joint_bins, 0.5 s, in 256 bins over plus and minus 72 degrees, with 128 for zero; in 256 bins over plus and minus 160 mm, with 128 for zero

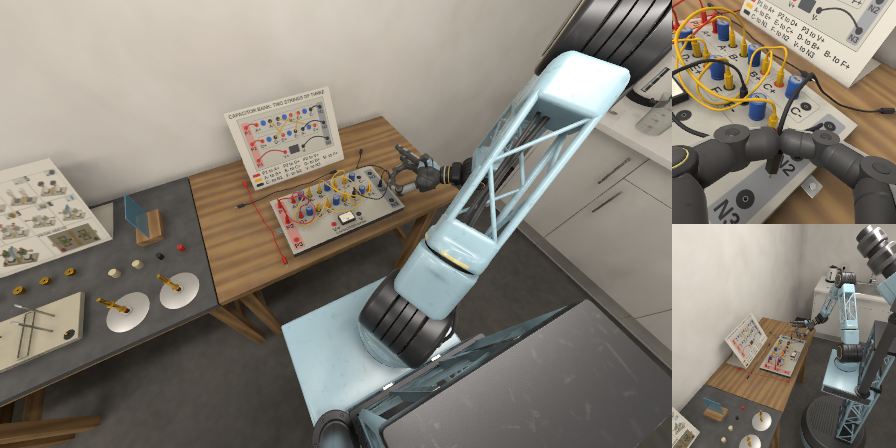R joints 67 39 8 122 67 67 -76, 517 -293 116, 67 63 -40, 72 -68 12, 0, tips 0 -15 158, 30 124 158, 0 6 161, -30 126 155. Torso joints 510. Base. Camera 5 173 789, 51 -24 -83, -43 -90 0

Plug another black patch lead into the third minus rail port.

130 135 129 125 128 132 124 0 128 128 128 128 128 128 128 128 128 128 128 128 128 128 128 128
